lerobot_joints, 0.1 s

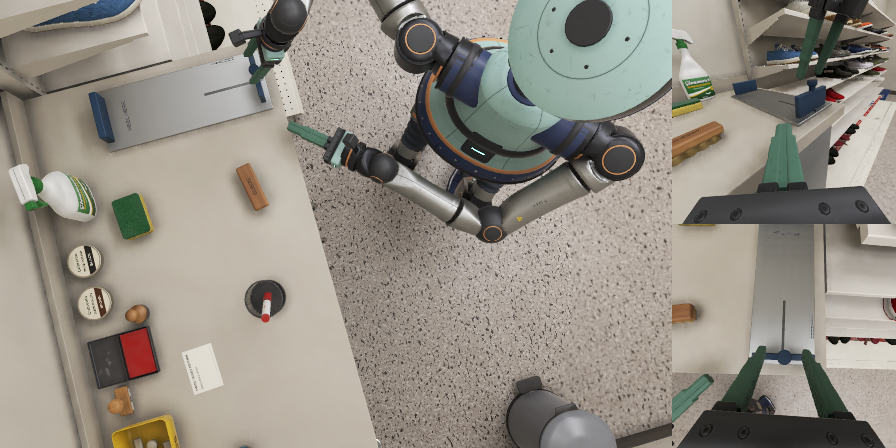R joints 82 121 -54 127 -91 97 53, 242 -536 105, 28 -33 -90, -74 -67 2, 52. L joints 56 -21 -80 75 -134 19 7, 303 -399 41, 5 -99 -13, -100 -5 0, 0. Torso joints 253. Camera 560 -160 1289, -9 -3 -100, -49 87 1
{"right_j1.pos": 82.5, "right_j2.pos": 120.9, "right_j3.pos": -54.2, "right_j4.pos": 126.8, "right_j5.pos": -90.7, "right_j6.pos": 96.8, "right_j7.pos": 53.4, "right_grip.pos": 65, "left_j1.pos": 56.2, "left_j2.pos": -20.8, "left_j3.pos": -80.3, "left_j4.pos": 75.3, "left_j5.pos": -134.0, "left_j6.pos": 19.0, "left_j7.pos": 7.0, "left_grip.pos": 0, "t1.pos": 252.8}

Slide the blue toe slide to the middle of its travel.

{"right_j1.pos": 82.5, "right_j2.pos": 121.0, "right_j3.pos": -54.5, "right_j4.pos": 126.9, "right_j5.pos": -90.9, "right_j6.pos": 96.6, "right_j7.pos": 53.5, "right_grip.pos": 65, "left_j1.pos": 56.2, "left_j2.pos": -20.8, "left_j3.pos": -80.1, "left_j4.pos": 75.4, "left_j5.pos": -134.2, "left_j6.pos": 19.2, "left_j7.pos": 7.0, "left_grip.pos": 0, "t1.pos": 252.8}
